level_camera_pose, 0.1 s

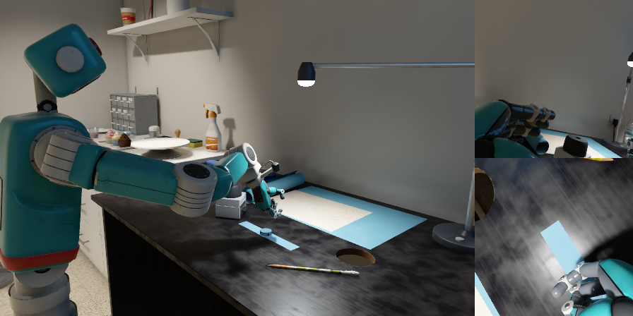R 112 306 849, 79 39 47, -17 88 -44, 13, tips 11 15 72, 11 47 73, 4 29 49, -7 27 43, -14 26 39. L -311 246 984, 81 12 -58, -57 40 -72, 63, tips 10 8 81, 14 -69 82, 3 -70 83, -8 -70 80, -19 -69 68. Camera 393, 0 22 98, 100 0 0
R528577462579539547483588456013t500500500i500500500m500500500r500500500l500500500 L422561496581512442443540428063t500500500i500500500m500500500r500500500l500500500

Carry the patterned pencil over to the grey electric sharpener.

R533578454588540525458590506013i500500499l500500499 L422561496581512442443540429063
